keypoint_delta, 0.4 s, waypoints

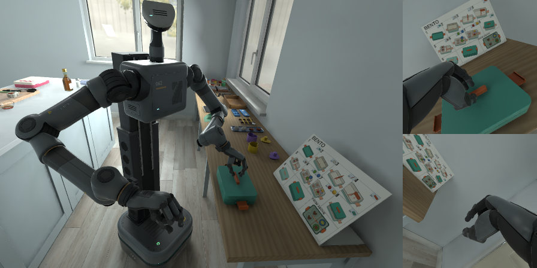R -38 472 349, 54 76 -35, 81 -59 -3, 6, tips 17 30 124, 25 63 125, 6 44 75, -13 40 66. L 218 579 730, 9 97 -23, -100 7 -6, 18, tips 18 -31 122, 25 -66 124, 6 -66 123, -13 -42 57. Base. Camera 669, 4 46 89, 100 -8 0

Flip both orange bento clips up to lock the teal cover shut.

R547506533468523499535478507t500470500i503529500m500500500r500500500 L496463524465507491568485493t499530502i503473501m500473502r500502509 B500500500
